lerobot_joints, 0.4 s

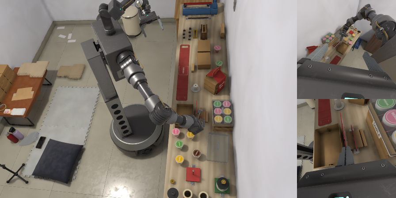R joints 23 87 -67 81 -22 42 -144, 370 -571 912, 36 60 -71, 86 -51 0, 2. L joints 101 14 -52 133 -61 1 -57, 310 -98 1379, -3 -87 -50, -99 10 -11, 110. Torso joints 847. Camera -106 -1326 2461, 13 57 -81, 91 -39 -13
{"right_j1.pos": 23.3, "right_j2.pos": 86.6, "right_j3.pos": -67.3, "right_j4.pos": 81.3, "right_j5.pos": -21.7, "right_j6.pos": 41.9, "right_j7.pos": -144.3, "right_grip.pos": 1, "left_j1.pos": 101.1, "left_j2.pos": 14.4, "left_j3.pos": -52.3, "left_j4.pos": 132.7, "left_j5.pos": -61.2, "left_j6.pos": 0.8, "left_j7.pos": -57.1, "left_grip.pos": 100, "t1.pos": 847.1}

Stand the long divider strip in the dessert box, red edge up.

{"right_j1.pos": 12.5, "right_j2.pos": 93.0, "right_j3.pos": -75.0, "right_j4.pos": 95.5, "right_j5.pos": 0.1, "right_j6.pos": 34.9, "right_j7.pos": -139.0, "right_grip.pos": 0, "left_j1.pos": 101.2, "left_j2.pos": 14.4, "left_j3.pos": -52.3, "left_j4.pos": 132.7, "left_j5.pos": -61.2, "left_j6.pos": 0.7, "left_j7.pos": -57.0, "left_grip.pos": 100, "t1.pos": 847.2}
